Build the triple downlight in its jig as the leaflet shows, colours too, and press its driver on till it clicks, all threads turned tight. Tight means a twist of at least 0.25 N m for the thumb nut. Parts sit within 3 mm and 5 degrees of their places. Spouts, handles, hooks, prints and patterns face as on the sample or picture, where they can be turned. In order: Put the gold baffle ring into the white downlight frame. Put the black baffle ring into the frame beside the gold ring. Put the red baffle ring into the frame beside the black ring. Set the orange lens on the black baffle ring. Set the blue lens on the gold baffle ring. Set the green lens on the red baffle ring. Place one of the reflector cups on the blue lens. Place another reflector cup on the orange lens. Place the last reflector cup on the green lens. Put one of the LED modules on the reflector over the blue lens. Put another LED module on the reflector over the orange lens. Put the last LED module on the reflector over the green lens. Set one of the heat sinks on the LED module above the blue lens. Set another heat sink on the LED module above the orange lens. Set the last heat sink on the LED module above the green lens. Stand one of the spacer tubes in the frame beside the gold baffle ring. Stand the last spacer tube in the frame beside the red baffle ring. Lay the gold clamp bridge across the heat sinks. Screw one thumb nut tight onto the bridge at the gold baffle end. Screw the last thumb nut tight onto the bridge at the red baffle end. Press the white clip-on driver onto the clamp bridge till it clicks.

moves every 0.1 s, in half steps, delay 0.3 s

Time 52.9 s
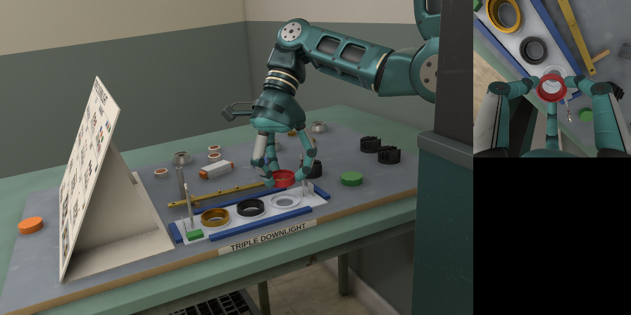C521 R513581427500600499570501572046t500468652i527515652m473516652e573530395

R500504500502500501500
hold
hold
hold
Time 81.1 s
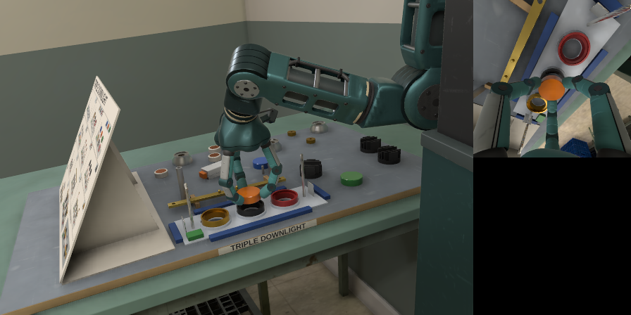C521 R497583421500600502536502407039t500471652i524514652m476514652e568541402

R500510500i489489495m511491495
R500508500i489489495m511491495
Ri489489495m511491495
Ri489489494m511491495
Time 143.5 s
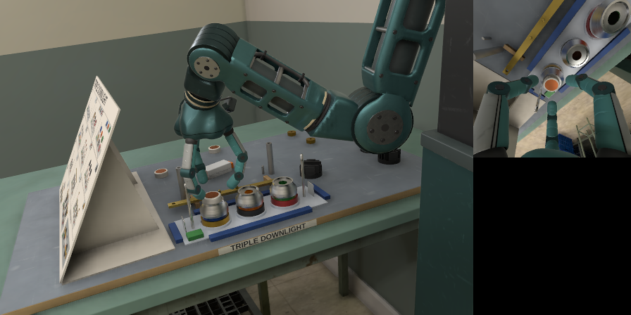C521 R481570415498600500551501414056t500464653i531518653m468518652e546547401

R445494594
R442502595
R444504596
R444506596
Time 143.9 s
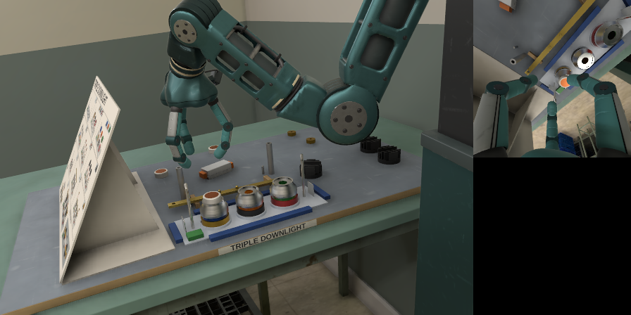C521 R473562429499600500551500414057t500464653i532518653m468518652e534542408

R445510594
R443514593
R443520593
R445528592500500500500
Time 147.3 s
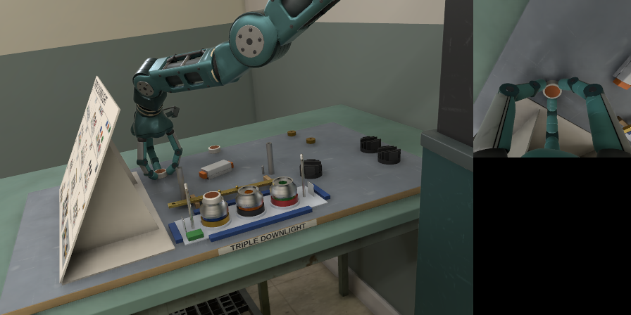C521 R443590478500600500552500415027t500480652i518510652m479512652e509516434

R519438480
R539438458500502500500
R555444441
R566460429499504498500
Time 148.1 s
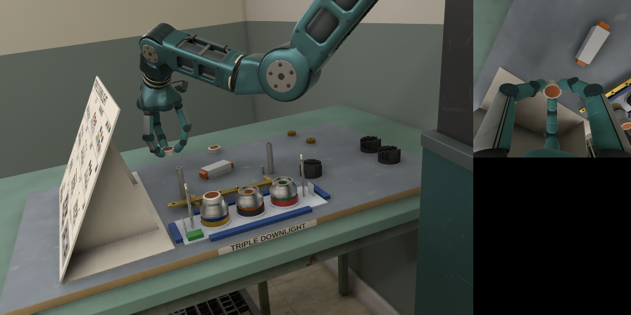C521 R456572465499600501550501413027t500480652i518510652m479512652e524534422

R572500421498510500500
R572502423498510500500
R572504423499512498500
R572506423499514498500
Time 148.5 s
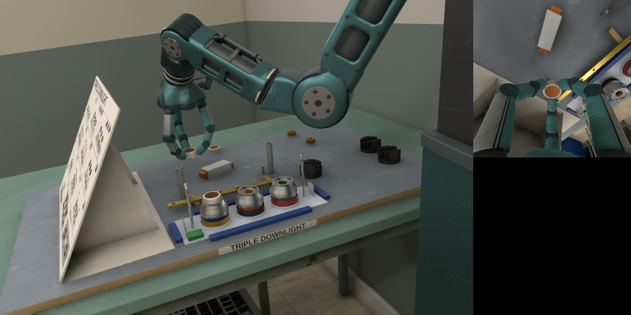C521 R471570449499600501545501411027t500480652i518510652m479512652e537543413

R570508424499516498500
R561510434500514498500
R550510446500512500500
R536512461498510500500
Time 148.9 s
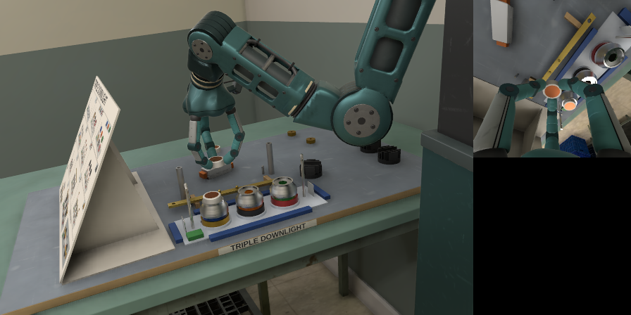C521 R486570433499600501537501407027t500480652i518510652m479512652e550548405

R524514475499508498500
R511512488
R503508495
hold
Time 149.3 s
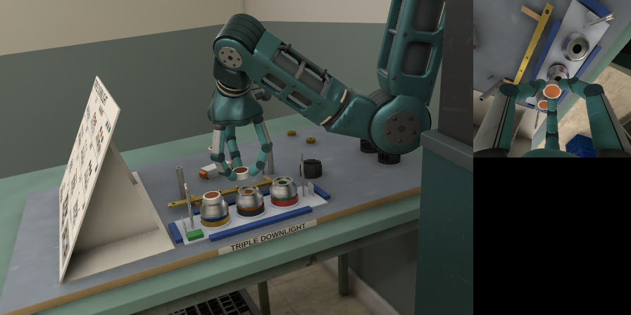C521 R496573422500600501529501404027t500480652i518510652m479512652e558550402

hold
hold
R501506502498502501500
R503510505497502503500i487493494m514492493
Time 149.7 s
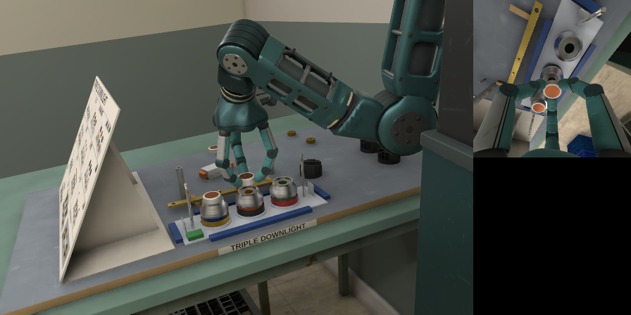C521 R497574421500600500528500404027t500480652i518510652m479512652e558550402

R503514505
R501514502
R500512500
R500510500
R500510500
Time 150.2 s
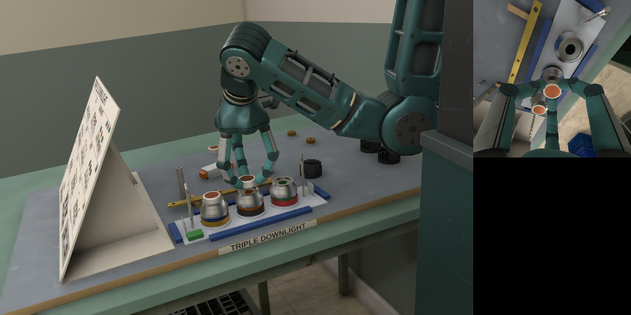C521 R497576422499600499527499404027t500480652i518511652m479512652e561550402

R500508500
R500504500
Rt500509496i486493493
Ri486493493
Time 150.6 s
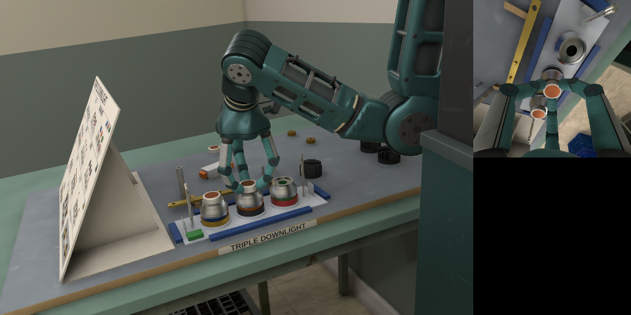C521 R497579422499600499527499404027t500480652i518511652m479512652e562550402

Ri486493493
Rt500507497i490495495m510494495
R500502500t500502499i496498499m504498499
Rt500499500i501500500m499500500
Rt500499500i501501500m499501500
Rt500498500i502501500m499501500
Rt500498500i502501500m498501500
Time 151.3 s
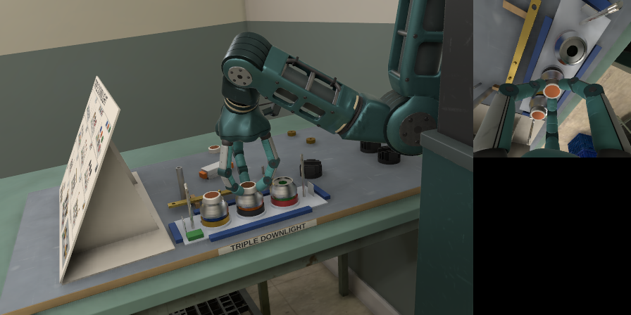C521 R497579422499600499527500404028t500479652i519511652m479512652e562550402

R500496502t500493500i506503500m495503500
R499482504t500488500i510506500m490506500
R498468510t500488500i510506500
R493462531m495503500
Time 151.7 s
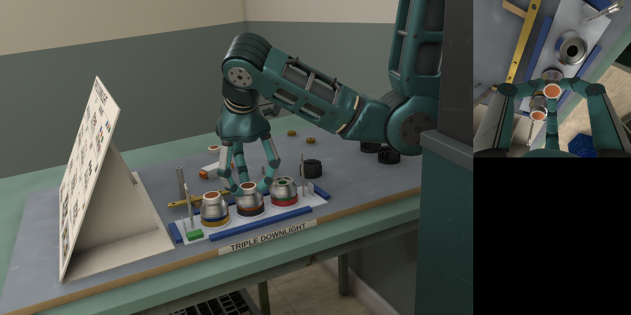C521 R497579422499600499527499404033t500476652i521512653m477513652e562550402

R487464556500502500500
R479472579
R475478595500502500500
R474486601502504500500
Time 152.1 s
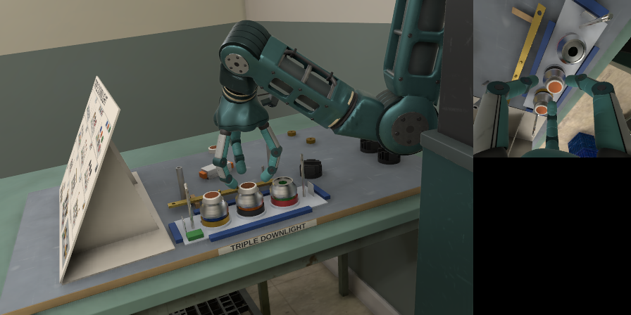C521 R496573426499600499527500404056t500464652i531518653m468518652e556550404

R474492601
R474496601
R476496601500502500500
R475498603
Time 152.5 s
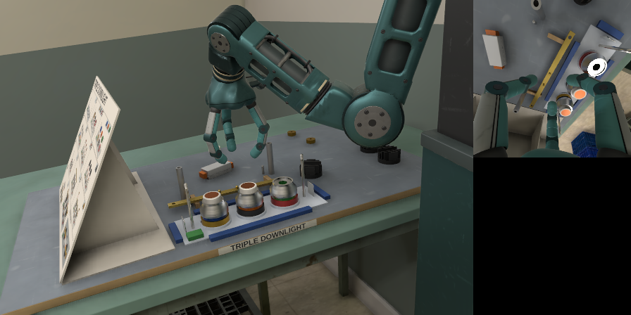C521 R491569446499600499525499403056t500463652i532518653m468518652e547547411

R473500603502504500500
R473500603
R474502601
R474504601502502500500
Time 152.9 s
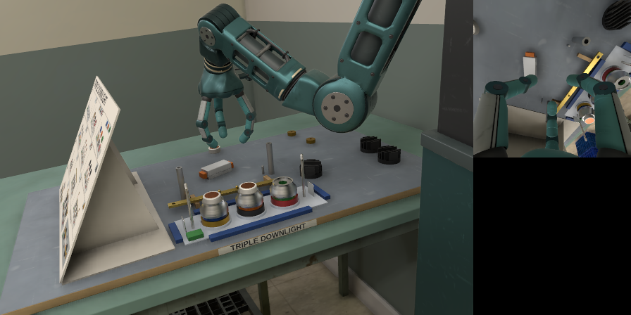C521 R486568467499600498524499403056t500463652i532518653m468518652e538542422

R474508601
R472514600502504500500
R475520597
R479526581502502500500
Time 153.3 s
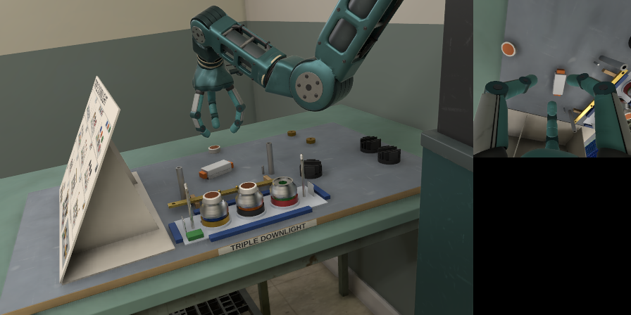C521 R480569489500600499522499402056t500463652i532518653m468518652e531534435

R483532562
R487532536
R493528519502502500500
R496520507
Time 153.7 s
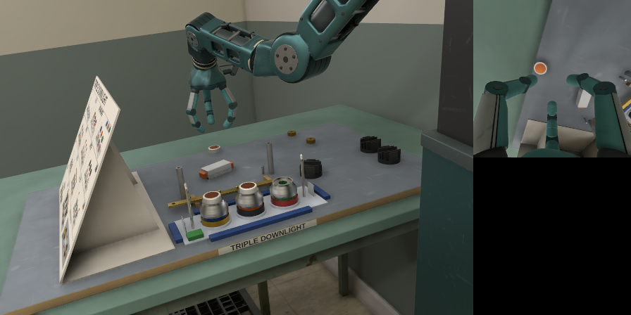C521 R476574507500600499520499402056t500463652i532518653m468518652e526523446

R500512502
hold
hold
hold
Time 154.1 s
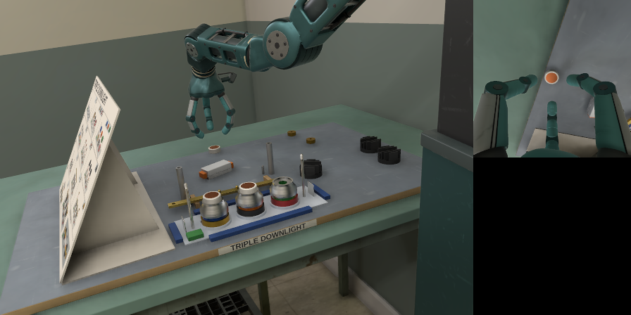C521 R474579511500600499519499402056t500463652i532518653m468518652e524521448

R498518500502500500500t500505500i495497500m504498500
R498538500
R499548498m504498500
R500544500t500505500i495497500m504498500
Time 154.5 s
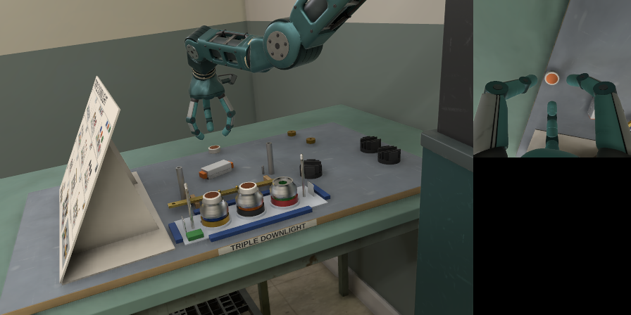C521 R474579512500600500519500402056t500463652i532518653m468518652e525521448

R500532500i495497500m504498500
R500520500t500504500i495497500m504498500
Rt500504500i495497500m504498500
R500502500t500504500i495497500m504498500
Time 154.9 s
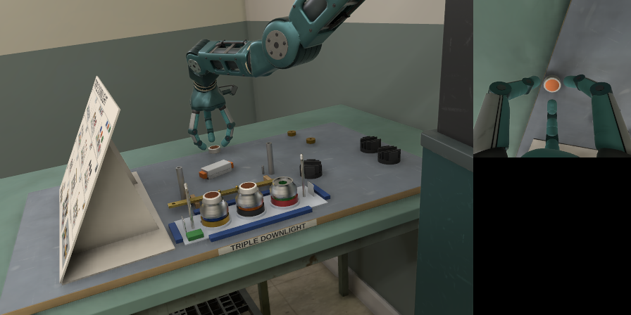C521 R474589511500600500519500402044t500470652i526515653m473516652e524520448

Rt500504500i495497500m504498500
Rt500504500i495497500m504498500
Rt500505500i495497500m504498500
Rt500501500i498499499m501499500
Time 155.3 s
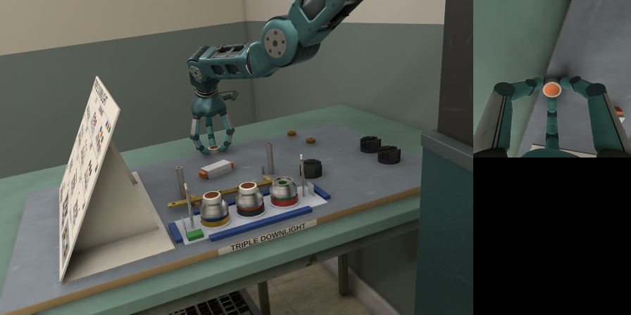C521 R474590511500600500519500402033t500475652i520512653m477513652e524520448

Rt500504498i493496496m506497497
Rt500508496i488493493m511494494
Rt500511495i485491492m514492493
Ri486492493
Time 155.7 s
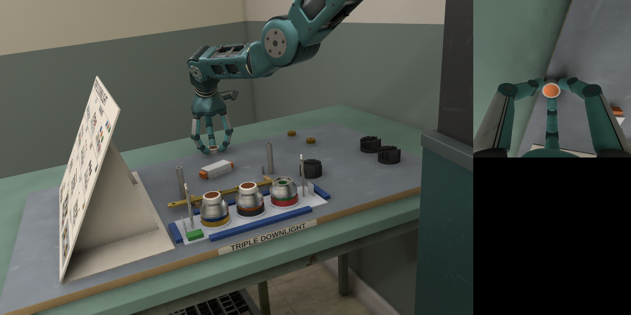C521 R474590511500600500519501402029t500476653i518510653m479512653e524520448

R500498500t500507497i491495495m509495496
R500484500i491495496
R500468500
R502450499500504500500
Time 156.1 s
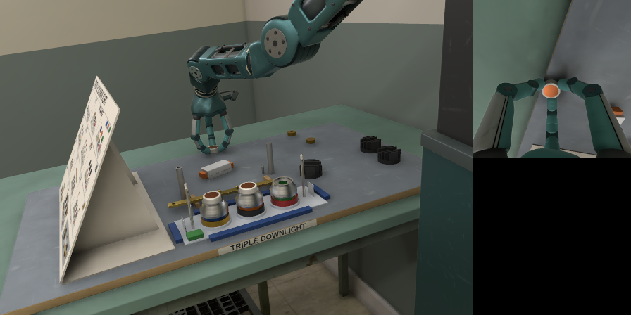C521 R474590511500600500519500402027t500477652i517510652m480512652e524520448

R505436495500508500500
R509424488500510500500
R513416479500510500500t500508497i489494495m510494496
R523420464498510500500t500509496i488493494m511493495
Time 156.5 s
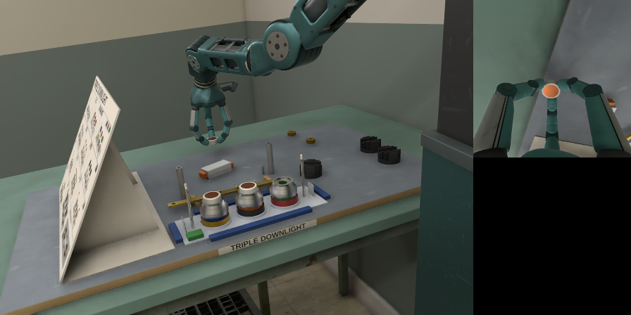C521 R474581511500600501516501401027t500477652i517510652m480512652e525522447

R534430453498510500500t500510496i486492493m513492494
R543448440498512500500
R547464433499512498500
R543482438499510498500
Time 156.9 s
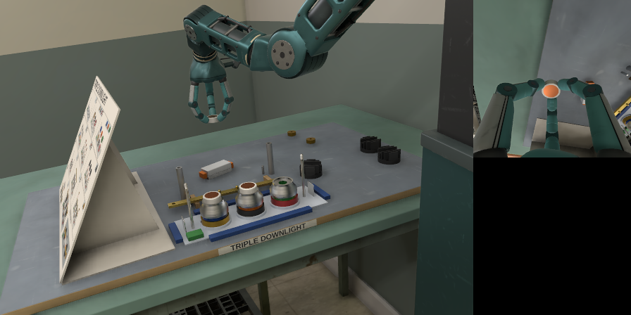C521 R479564504499600501509501400027t500477652i517510652m480512652e527526443

R535494449
R525500465498504500500
R516500477498504500500t500508497i489493495m511493495
R509500488t500507498i491495496m508495497
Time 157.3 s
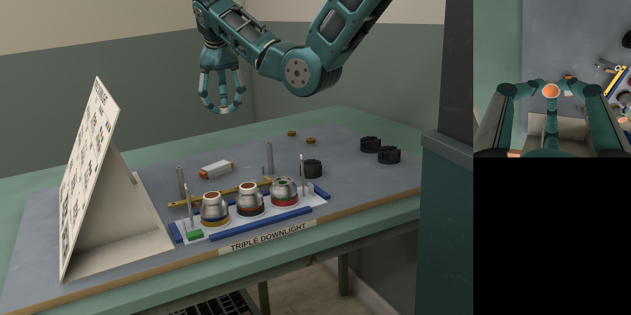C521 R488559492499600501503501400027t500477652i517510652m480512652e532534436

hold
R500502500500500498500t500507497m508494496
Rm509494496
hold
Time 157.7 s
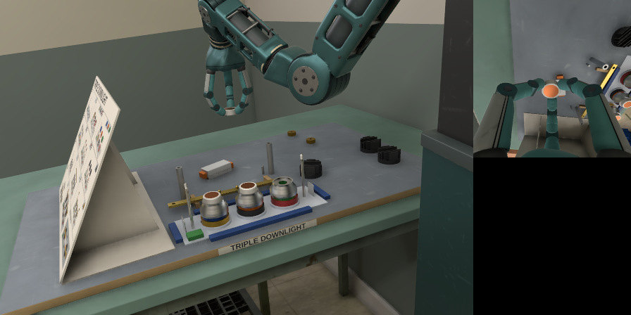C521 R490559488499600500501500400028t500477652i517510652m480512652e533535434

R500498500
R500488500e500490500
R500472500e500474500
R500458500e500460502
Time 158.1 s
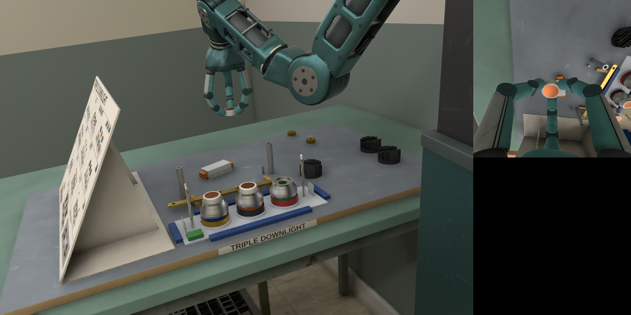C521 R490559489500600500501500400027t500477652i517510652m480512652e533535434

R502450500e500454502
R502448500e500454502
R500452500e500454502
R500466500e503460497
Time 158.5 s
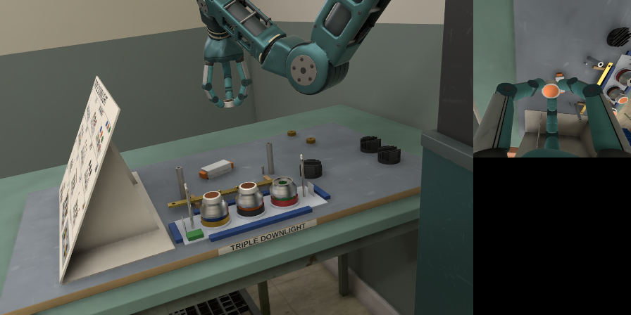C521 R490551488500600501501501400027t500477652i517510652m480512652e533528434

Re505476497
hold
hold
hold
